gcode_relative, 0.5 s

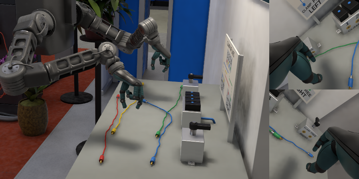R 518 -401 1009, 7 -30 -95, 99 -11 11, 23, tips 15 19 124, 15 71 125, 6 44 74, -10 40 66. L 539 81 1025, -21 11 -97, -96 -20 18, 25, tips 15 -18 125, 15 -71 126, 6 -44 74, -10 -40 66. Base. Camera 816 -1644 1518, -21 92 -33, 97 24 3

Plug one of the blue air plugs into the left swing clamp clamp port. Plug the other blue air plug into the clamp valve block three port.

T1 G91 G1 X45.1 Y-47.6 Z-18.1 A-15.0 B1.7 C4.4 S8.8
T1 M100 (thumb) 0.0 7.1 0.2
T1 M100 (index) 0.2 -2.0 0.2
T1 M100 (middle) 0.1 -0.1 1.0
T1 M100 (ring) 0.0 1.0 -0.9
T2 G91 G1 X-24.6 Y-22.0 Z-27.4 A13.0 B2.5 C12.7 S7.1
T2 M100 (thumb) 0.1 -6.9 -1.2
T2 M100 (index) 0.3 4.3 -1.2
T2 M100 (middle) 1.0 0.1 0.0
T2 M100 (ring) 0.1 0.2 -0.6
